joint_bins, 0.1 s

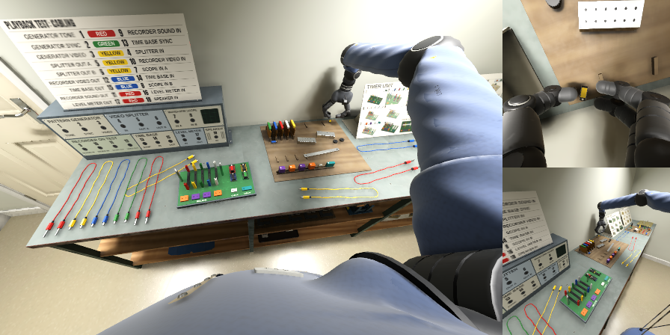R joints 96 34 -131 39 -69 32 29, 967 -634 68, -1 1 -100, 35 94 1, 27, tips 0 -26 159, 15 24 160, -15 24 160. Torso joints 700. Base. Head -7 52. Camera 134 -17 709, 61 -7 -79, -12 -99 0

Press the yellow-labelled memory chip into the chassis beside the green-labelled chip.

125 127 127 125 130 129 128 45 128 128 128 128 128 128 128 128 128 131 128 128 128 128 128
